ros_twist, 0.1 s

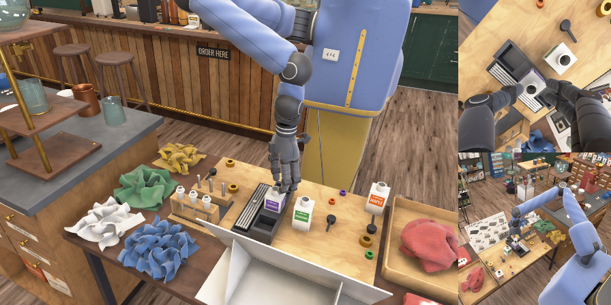R 717 -50 162, 2 1 -100, 71 71 2, 41, tips 0 -32 176, 15 30 178, -15 31 178. Base. Camera 1486 165 803, -74 -38 -56, -45 89 -1

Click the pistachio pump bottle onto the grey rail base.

twist: {linear: {x: 0.000, y: 0.194, z: -0.002}, angular: {x: -0.04, y: 0.01, z: 0.19}}
gripper: {position: 0.040}
thumb: {thumb_x: 0.000, thumb_y: 0.000, thumb_z: 0.000}
index: {index_x: 0.000, index_y: 0.000, index_z: 0.000}
middle: {middle_x: 0.000, middle_y: 0.000, middle_z: 0.000}
cmd_vel: {linear: {x: 0.000, y: 0.000}, angular: {z: 0.00}}
